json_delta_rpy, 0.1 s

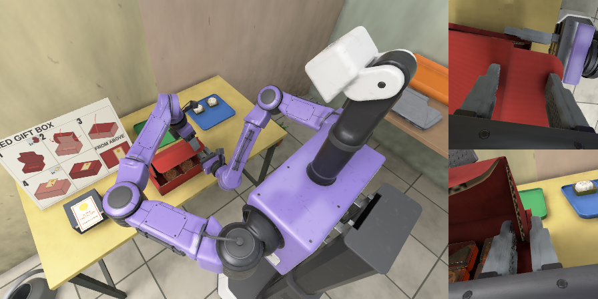R 509 2 107, 99 -10 -12, -10 -99 -1, 20. L 501 45 196, -16 -25 -95, -99 8 15, 55. Base. Camera 7 381 940, 41 -44 -80, -69 -72 4

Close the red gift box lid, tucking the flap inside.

{"right": {"position": {"x": -14.2, "y": 1.8, "z": 1.3}, "rotation": {"roll": 0.4, "pitch": 1.0, "yaw": 0.0}}}
